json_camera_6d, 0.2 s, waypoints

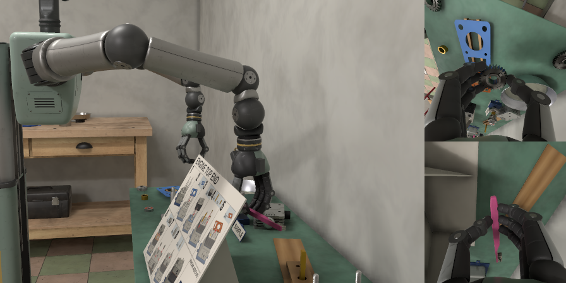R 95 163 1173, 4 99 17, 89 -11 44, 7, tips 0 -13 143, 23 12 146, 0 12 146, -23 11 146. L -76 68 1846, -4 100 -9, 91 7 41, 44, tips 0 28 144, 23 -24 146, 0 -33 147, -23 -25 146. Base. Camera 512, 1 -99 -17
{"right": {"position": [0.095, 0.163, 1.173], "rotation": [-0.450, -0.131, 0.883, 0.892, -0.107, 0.439], "gripper": 0.007, "thumb": [0.000, -0.013, 0.143], "index": [0.023, 0.012, 0.146], "middle": [0.000, 0.012, 0.146], "ring": [-0.023, 0.011, 0.146]}, "left": {"position": [-0.076, 0.068, 1.846], "rotation": [-0.415, 0.070, 0.907, 0.909, 0.071, 0.410], "gripper": 0.044, "thumb": [0.000, 0.028, 0.144], "index": [0.023, -0.024, 0.146], "middle": [0.000, -0.033, 0.147], "ring": [-0.023, -0.025, 0.146]}, "base": [0.000, 0.000, 0.000]}

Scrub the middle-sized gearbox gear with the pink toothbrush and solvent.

{"right": {"position": [0.103, 0.122, 1.215], "rotation": [-0.743, -0.046, 0.667, 0.661, -0.200, 0.723], "gripper": 0.000, "thumb": [0.000, 0.021, 0.120], "index": [0.023, -0.008, 0.136], "middle": [0.000, -0.009, 0.136], "ring": [-0.023, -0.010, 0.136]}, "left": {"position": [-0.076, 0.068, 1.846], "rotation": [-0.415, 0.071, 0.907, 0.909, 0.071, 0.410], "gripper": 0.029, "thumb": [0.000, 0.012, 0.139], "index": [0.023, -0.021, 0.145], "middle": [0.000, -0.015, 0.143], "ring": [-0.023, -0.019, 0.144]}, "base": [0.000, 0.000, 0.000]}
